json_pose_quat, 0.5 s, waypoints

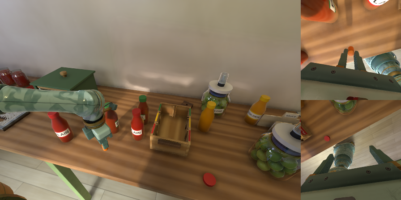R 424 -233 278, 0 0 -100, 0 -100 0, 110. L 351 355 71, 0 0 -100, -30 -96 0, 20. Base. Head 29 37. Camera 167 42 525, 70 38 -60, 48 -88 0
{"right": {"position": [0.424, -0.233, 0.278], "rotation": [0.000, 1.000, 0.000, -0.001], "gripper": 0.110}, "left": {"position": [0.351, 0.355, 0.071], "rotation": [0.002, 0.989, -0.149, 0.001], "gripper": 0.020}, "base": [0.000, 0.000, 0.000], "head": [0.500, 0.649]}

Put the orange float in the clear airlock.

{"right": {"position": [0.425, -0.234, 0.278]}, "left": {"position": [0.356, 0.238, 0.159], "rotation": [0.000, 0.989, -0.149, 0.001], "gripper": 0.018}}
